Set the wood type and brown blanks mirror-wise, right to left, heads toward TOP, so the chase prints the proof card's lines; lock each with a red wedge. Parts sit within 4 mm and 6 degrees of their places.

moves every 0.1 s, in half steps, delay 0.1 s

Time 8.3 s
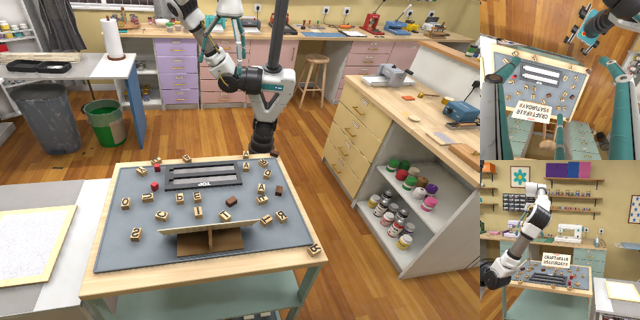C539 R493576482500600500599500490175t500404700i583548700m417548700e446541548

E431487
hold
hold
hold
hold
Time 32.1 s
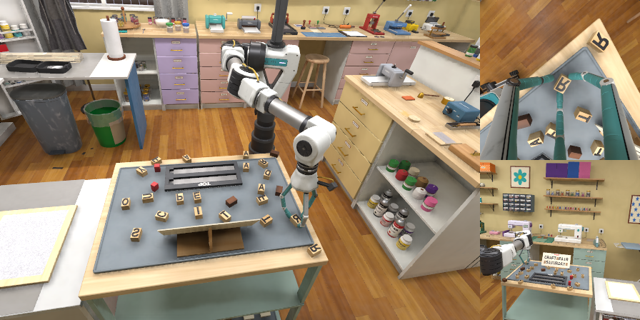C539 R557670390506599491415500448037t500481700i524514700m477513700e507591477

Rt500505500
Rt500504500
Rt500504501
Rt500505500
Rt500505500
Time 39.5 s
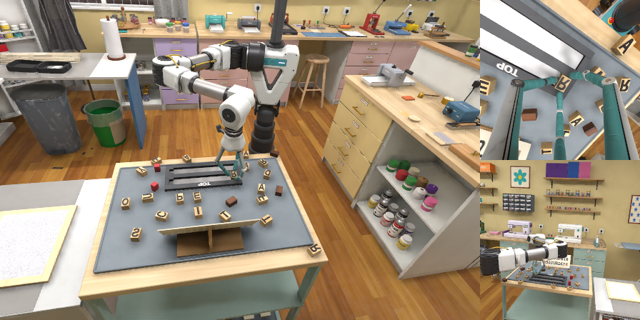C539 R501666439501600509598497518044t500481700i530516700m472516699e435591499

R518466496t500485500i506504500m494504500
R539466488498502501500i501501500m499501500
R571472477498512501500i497499500m502499500
R603482469496524502500i496498500m503498500e572488450
R625490460493538503500i496498500m504498500e589486445
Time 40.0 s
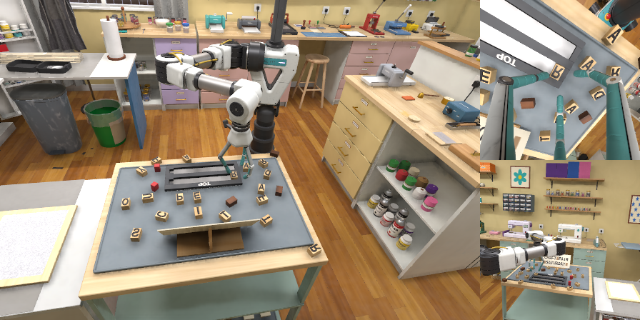C539 R511661436502600508599497512060t500467700i533519700m468519699e443588493

R637496457489546505500i496498500m503498500
R635500458488546503500
R625506460490542502500
R598516469494530501500
R569522478496518502500
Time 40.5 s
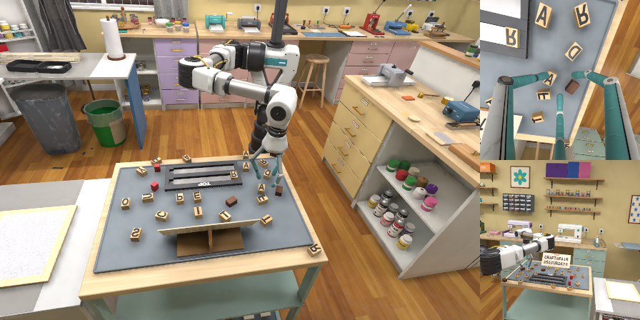C539 R539662426500600501598500480055t500467700i530517700m471517699e466587482

R537518489
R516508497
hold
hold
hold
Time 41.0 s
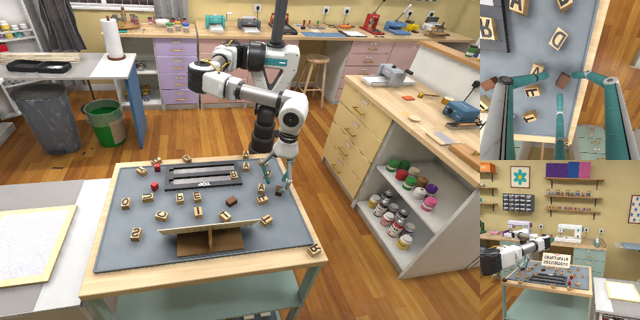C539 R543664425500600501597501477055t500467700i530517700m471517699e471589480

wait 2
R504516500t500503500i496498499m503498500e505506497
R505534497t500506499i492495498m507496499e505514497
R505536497t500502499i497498499m503499499
R504524500t500498500i502501500m498501500
Ri504503501m496502501
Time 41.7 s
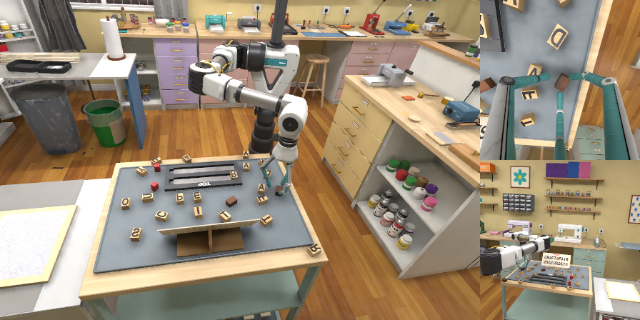C539 R544669424500600501597500477045t500470699i524514698m475514699e471591480

Ri503502501
hold
hold
Rt500505500i496497500m505498500
hold
Ri496497500m505497500
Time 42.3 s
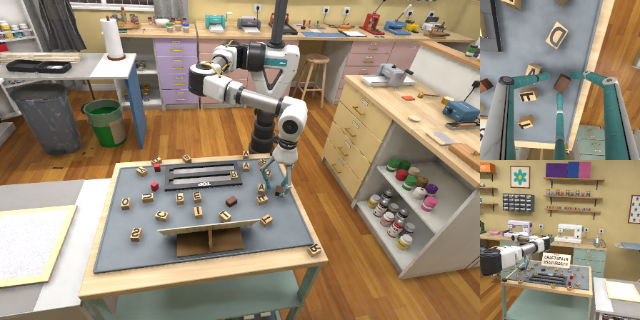C539 R544670424500600500597500477045t500472699i525514699m475515700e471591480

Rt500504500i496498500m504497500
Rt500504500i495498500m504497500
Rt500504500i499500500m501500500
Rt500504501m500501500
Rt500504500
